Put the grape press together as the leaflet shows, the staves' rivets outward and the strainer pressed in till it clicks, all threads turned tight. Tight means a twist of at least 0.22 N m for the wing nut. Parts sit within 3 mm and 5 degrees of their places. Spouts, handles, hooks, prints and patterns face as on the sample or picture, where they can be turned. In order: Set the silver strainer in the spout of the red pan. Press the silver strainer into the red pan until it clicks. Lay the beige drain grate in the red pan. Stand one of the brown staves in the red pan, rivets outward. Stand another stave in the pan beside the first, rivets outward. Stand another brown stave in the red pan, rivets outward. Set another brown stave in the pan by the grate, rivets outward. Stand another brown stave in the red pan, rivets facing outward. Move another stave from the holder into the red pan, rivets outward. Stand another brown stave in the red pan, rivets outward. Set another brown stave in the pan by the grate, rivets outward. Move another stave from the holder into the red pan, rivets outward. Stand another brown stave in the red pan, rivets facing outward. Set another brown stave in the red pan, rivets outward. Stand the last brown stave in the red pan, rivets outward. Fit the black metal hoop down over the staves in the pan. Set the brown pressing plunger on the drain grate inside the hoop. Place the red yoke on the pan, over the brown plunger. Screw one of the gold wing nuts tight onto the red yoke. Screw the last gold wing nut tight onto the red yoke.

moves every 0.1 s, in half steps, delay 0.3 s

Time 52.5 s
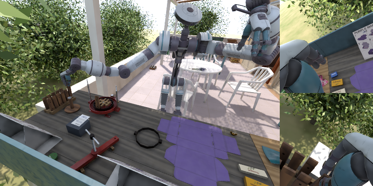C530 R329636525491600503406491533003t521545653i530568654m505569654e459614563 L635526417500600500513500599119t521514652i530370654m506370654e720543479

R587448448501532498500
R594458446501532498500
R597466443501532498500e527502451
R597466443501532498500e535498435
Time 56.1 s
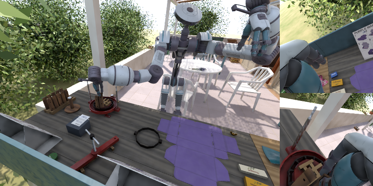C530 R420630474503600507488494599003t522545653i530568654m506569654e529590486 L634526417500600500513500599119t521514652i530370654m506370654e720543479

R499524502
R499522502
R500512500
hold
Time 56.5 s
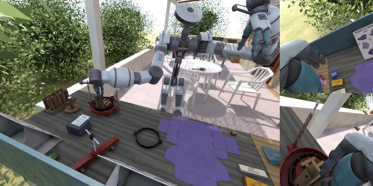C530 R421635474502600507488494599003t522545653i530568654m506569654e529592487 L635526417500600500513500599119t521514652i530370654m506370654e720543479

hold
hold
Rt502512496i499493497m500496498
Rt500504499i500498499m500499499
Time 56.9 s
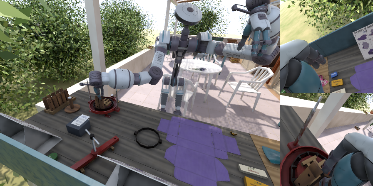C530 R421637474502600507488494599003t522545653i530568654m506569654e529593487 L635526417500600500513500599119t521514652i530370654m506370654e720543479

R500502500t500499500i500501500m500501500
hold
R501500498t500499500m500501500
R499496497t500499500i500501500m500501500
R498480499t500497500i500503500m500503500
R499460502t500493500i500510500m500507500e500478490
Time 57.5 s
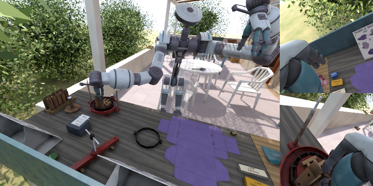C530 R421637474502600507488494599006t521543653i530569655m506571654e529593487 L635526417500600500513500599119t521514652i530370654m506370654e720543479

R496438502500498500500m500507500
R492428502500496500500t500496500
R476434503500490500500t500499500
R457452506502484501500
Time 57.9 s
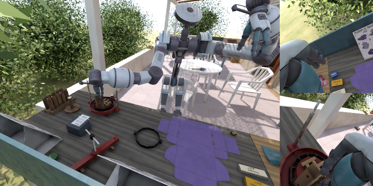C530 R420633474503600506488494599012t521540653i530573654m506574654e529591486 L635526417500600500513500599119t521514652i530370654m506370654e720543479

R434478511502476501500e465490505
R419496512502470501500m500501500e460498509
R409506515499464502500e455506515
R407514516499462502500e456512518
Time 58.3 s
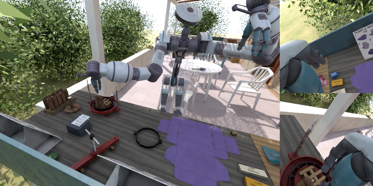C530 R416620475502600507481494598022t521536653i530579655m506579654e527586485 L635526417500600500513500599119t521514652i530370654m506370654e720543479

R404512516498462503500e455510520
R405514517499462504500e456512521
R407514516499462504500e455510523
R407516516498462503500e454508524
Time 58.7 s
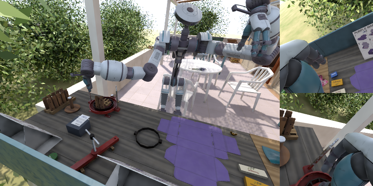C530 R397620477500600508458493591022t521536653i530579655m506579654e517586488 L635526417500600500513500599119t521514652i530370654m506370654e720543479

R404518516498462503500e451508525
R404516516498462503500e450504526
R404514516498460503500e448502530
R405512517497462505500e446496533
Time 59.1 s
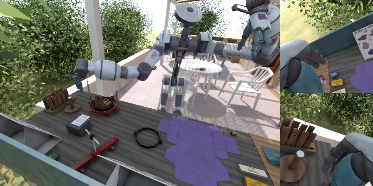C530 R378623481498600508436493576022t521536653i530579655m506580654e506587493 L635526417500600500513500599119t521514652i530370654m506370654e720543479

R405516517497462505500
R407516516498462503500
R407514516498468503500
R412514515496476502500
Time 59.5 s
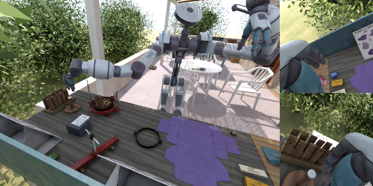C530 R358626484495600506417492556022t521536653i530579655m506580654e494587499 L635526417500600500513500599119t521514652i530370654m506370654e720543479

R432510511496486502500
R454508507496494502500
R476504503
R493500500
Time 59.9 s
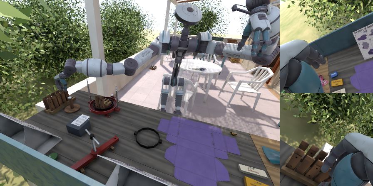C530 R338629487493600505407492536022t521536653i530579655m506580654e478583509 L635526417500600500513500599119t521514652i530370654m506370654e720543479

hold
hold
hold
B503495500
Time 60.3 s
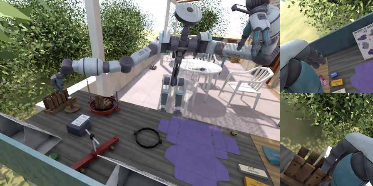C530 R332630488492600503406492534022t521536653i530579655m506580654e472581514 L635526417500600500513500599119t521514652i530370654m506370654e720543479

B508488500
B514479500
B519473501
B522469501
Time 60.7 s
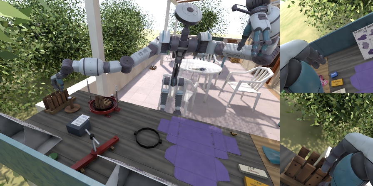C530 R332629488492600503406491534022t521536653i530579655m506580654e471581514 L635526417500600500513500599119t521514652i530370654m506370654e720543479

B522469501
B520472500
B516477500
B510484500
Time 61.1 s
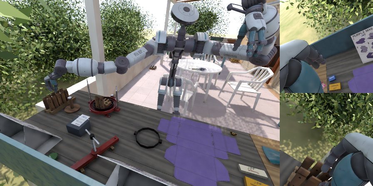C530 R321630481492600503406491533022t521536653i530579655m506580654e461581508 L623526411500600500513500599119t521514652i530370654m506370654e709543474

B504493501
hold
hold
hold
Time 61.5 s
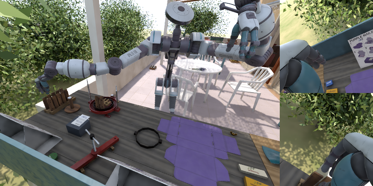C530 R309630475492600503406492533022t521536653i530579655m506580654e449581502 L612526405501600500513500599119t521514652i530370654m506370654e698543468

hold
hold
hold
hold
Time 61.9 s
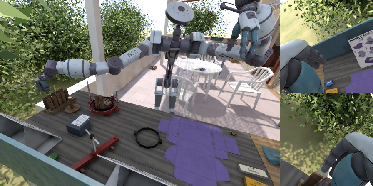C530 R310629475492600503406491533022t521536653i530579655m506580654e449581502 L614526406500600500512500599119t521514652i530370654m506370654e698543468

hold
hold
hold
R506514495
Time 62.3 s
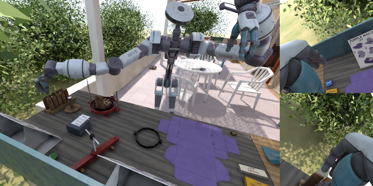C530 R309630475492600503406491533022t521536653i530579655m506580654e449581502 L612526405500600500513500599119t521514652i530370654m506370654e698543468

R511528491
R511542491
R504548498
R502554501
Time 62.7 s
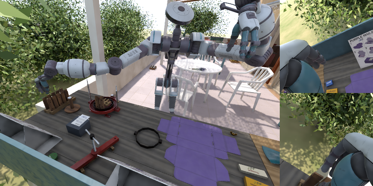C530 R310630475492600503406491533022t521536653i530579655m506580654e450582502 L613526406500600500513500599119t521514652i530370654m506370654e698543468

R499552502t500501500i499498500m500499500
R500544500t500505500i499495500m500496500
R500530500
R500516500500498500500t500504500i500495500m500496500
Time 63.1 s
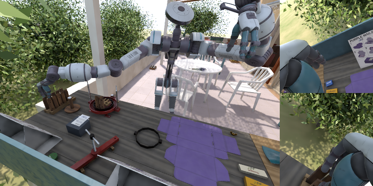C530 R312640474492600503406491533022t521536653i530579655m506580654e450586503 L613526405500600500513500599119t521514652i530370654m506370654e698543468

R502504501t500504500i500495500m500496500
Rt500504500i500495500m500496500
Rt500504500i500495500m500496500
Rt500504500i500494500m500496500
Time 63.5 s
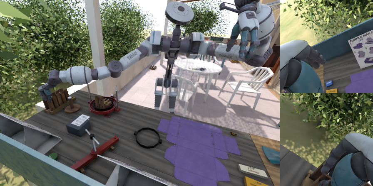C530 R311647474492600503406491533014t521541653i529575655m506576654e449589505 L613526406500600500513500599119t521514652i530370654m506370654e698543468

Rt500499500i500499500m500495500
Rt500501499i500498499m499500500
Rt501508498i500495498m500499499
R498498499t501515496i500491497m500499499
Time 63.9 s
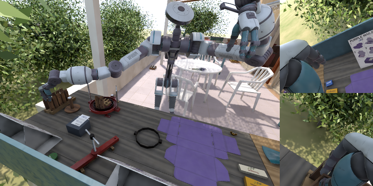C530 R312647474492600503406491533006t521544653i530570655m506571654e450589505 L613526406500600500513500599119t521514652i530370654m506370654e698543468

R498480499t502518495i500489496m501496498
R500458500
R503430499i499488495m500494497e511472474
R507410500500502500500e516464467
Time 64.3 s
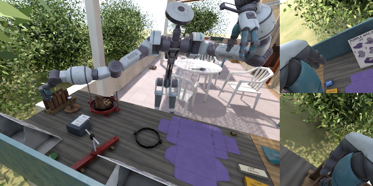C530 R312647474492600503406491533004t522545653i530569655m506571654e450589505 L613526406500600500513500599119t521514652i530370654m506370654e698543468

R522398500500504500500e528466459
R542402500500508500500e546478451
R566416499500510500500e567492442
R587434501503514499500e581506439
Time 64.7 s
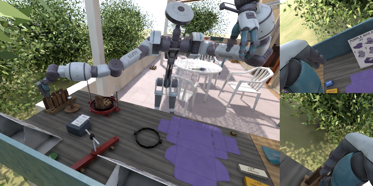C530 R312634474492600503406491533003t521546653i529568655m506570654e452584500 L612526406500600500513500599119t521514652i530370654m506370654e698543468

R601452502503514499500e591516442
R608462502503516499500e595518447
R611468501501516498500
R611470501502516497500
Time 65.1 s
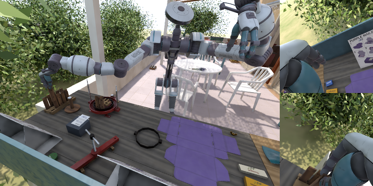C530 R324616474492600502408491539003t521546653i529568655m505570654e465582489 L613526406500600500512500599119t521514652i530370654m506370654e698543468

R611470501502516497500
R610470503504516498500
R611472501504516498500e591506473
R611472501502516497500
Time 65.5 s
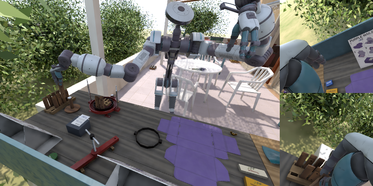C530 R347608475492600503413491549003t521546653i529568655m505570654e486586479 L613526405500600500512500599119t521514652i530370654m506370654e698543468

R611468501501516498500
R611468504503516499500e568538503
R611470504504516498500e546570522
R608472502502516497500e528582534
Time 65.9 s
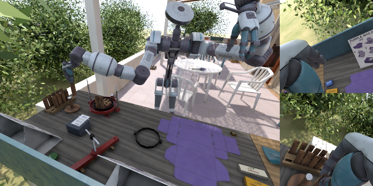C530 R370602475492600504419492558003t521546653i529568655m505570654e505588473 L613526406500600500512500599119t521514652i530370654m506370654e698543468

R608474502502516497500e515580537
R608470502501516496500e506572541
R610472503501514496500e495570543
R608476502501514496500e488564543
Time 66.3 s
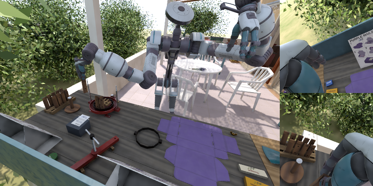C530 R393595476492600505426491567003t521546653i529568655m505570654e517600477 L613526406500600500512500599119t521514652i530370654m506370654e698543468

R597494501502512497500e503550534
R579514501502510497500e536530518
R559544499501508496500t501516494i500488496m501495498
R542570500
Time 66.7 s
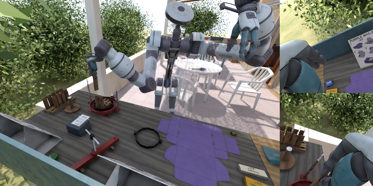C530 R413590477493600506432491573003t521546653i529568655m505570654e517615485 L613526406500600500513500599119t521514652i530370654m506370654e698543468

R522594500501504498500e530556545
R507606500501502498500e516564557
R499608502e508562559
R499596502e507552553
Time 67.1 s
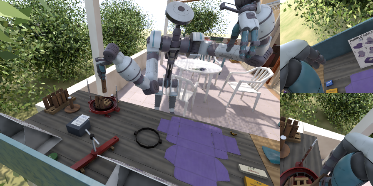C530 R430597477494600506437491577003t521546653i530568655m506570654e526622490 L613526406500600500512500599119t521514652i530370654m506370654e698543468

R500574500e504540544
R501550498e503526531
R501524498e501512516
R500510500
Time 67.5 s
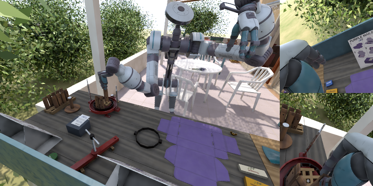C530 R430619477495600507438491578003t521546653i530568655m506570654e529635502 L612526406500600500513500599119t521514652i530370654m506370654e698543468

hold
hold
hold
R498510499498506499500
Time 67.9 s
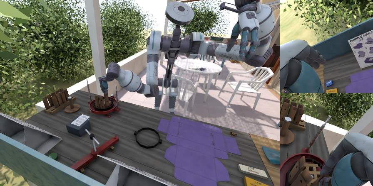C530 R431626477495600507438491578003t521546653i530568655m506570654e529638506 L613526406500600500512500599119t521514652i530370654m506370654e698543468

R497520498498512499500e508492491
R498528499498510499500e509498497
R501530498e506508509
R502534501e502516518
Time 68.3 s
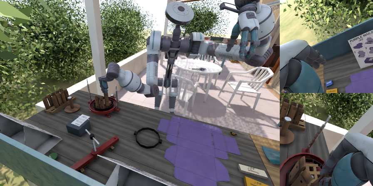C530 R430626477495600507439492579003t521546653i530568655m506570654e529638506 L613526406500600500513500599119t521514652i530370654m506370654e698543468

R500528500e500514517
R500526500e499512516
R500522500e498510513
R500512500
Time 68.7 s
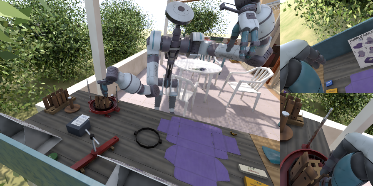C530 R430633477496600506443493582003t521546653i530568655m506570654e530639507 L613526405500600500512500599119t521514652i530370654m506370654e698543468

hold
hold
hold
Rt501512496i500491497m500496498
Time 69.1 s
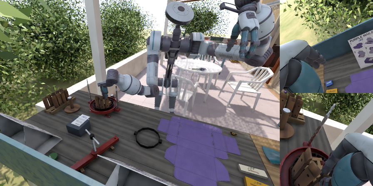C530 R430637477496600506443493581003t521546653i530568655m506570654e530641510 L613526406500600500513500599119t521514652i530370654m506370654e698543468

Rt500504499i500497499m500499499
R500502500t500499500i500501500m500501500
hold
R498500499t500499500i500501500m500501500
R498496499i500501500m500501500
R500478500t500497500i500503500m500503500e502490487
R500458500t500493499i500509499m500507500e503480475
R501432498t501492500i500509499m500507500e501466460
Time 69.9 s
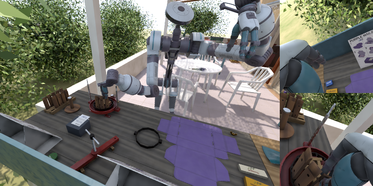C530 R430637477496600506442493581007t521543653i530570655m506572654e530641510 L613526406500600500512500599119t521514652i530370654m506370654e698543468

R501414496t501496500i500507500e497458452
R501404484499494502500e492452448
R499406470499488502500e487454455
R499424448501482503500e483462464
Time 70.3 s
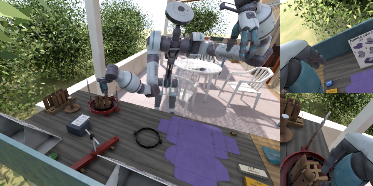C530 R430626476496600506442493581021t521537653i530578654m506579654e530637505 L613526406500600500513500599119t521514652i530370654m506370654e698543468

R500446430501478503500e478474475
R499476410499472502500e474490489
R498496397496468502500e466498501
R499514390496468502500e460506512
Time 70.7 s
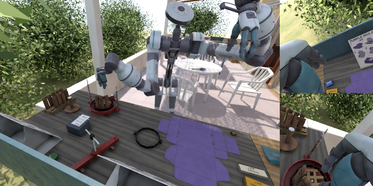C530 R430609470494600505436493577022t522537653i530580655m506580654e528628495 L613526406500600500513500599119t521514652i530370654m506370654e698543468

R497522391495468504500e467504509
R499526392493466503500e487496498
R501526389494466501500e501488488
R502524387494466501500
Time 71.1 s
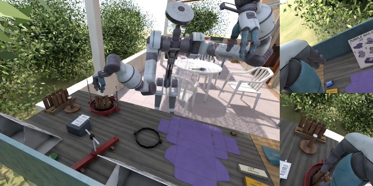C530 R430608447492600503420491560022t522537653i530580655m506580654e521626494 L613526406500600500513500599119t521514652i530370654m506370654e698543468

R501526389493468503500e496484488
R500526391492468502500e484486491
R497526391492466502500e481484489
R497526391492466502500
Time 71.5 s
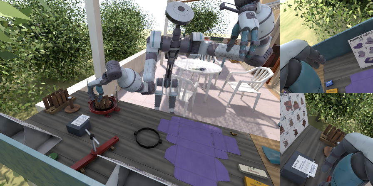C530 R430613424490600499408492539022t522537653i530580655m506580654e519624492 L613526406500600500512500599119t521514652i530370654m506370654e698543468

R500524388492466502500
R501526389493466500500
R501526389493466500500e467470484
R500524388492466502500e439472494
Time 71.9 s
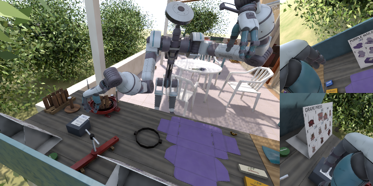C530 R429618401490599494402492517022t522537653i530580655m506580654e515619489 L612526406500600500513500599119t521514652i530370654m506370654e698543468

R499524390493468500500e434464491
R496528393493468500500e453450480
R497526391491470499500e472436471
R500520398491478499500
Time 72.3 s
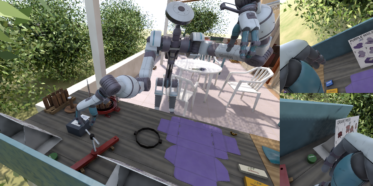C530 R430622378492599490401491493022t522537653i530580655m506580654e508612485 L613526405500600500512500599119t521514652i530370654m506370654e698543468

R503520407494486498500
R502518426496490499500
R499510446
R499508473
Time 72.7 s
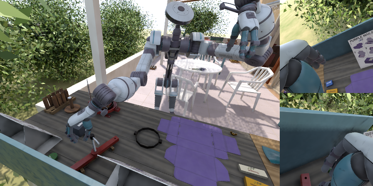C530 R429628356495599486403491476022t522537653i530580655m506580654e500597479 L613526406500600500512500599119t521514652i530370654m506370654e698543468

hold
hold
hold
hold
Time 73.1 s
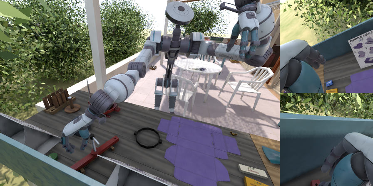C530 R429629347495599485404491473022t522537653i530580655m506580654e496577472 L613526406500600500513500599119t521514652i530370654m506370654e698543468

hold
B500500497
B498498489
R498500499 B496497476
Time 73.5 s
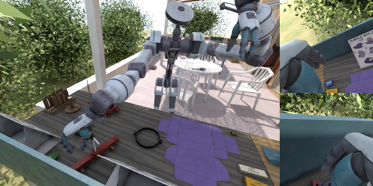C530 R429629347495599484404491473022t522537653i530580655m506580654e496578473 L613526406500600500513500599119t521514652i530370654m506370654e698543468

B493495461
B491494448
B489492438
B487491431
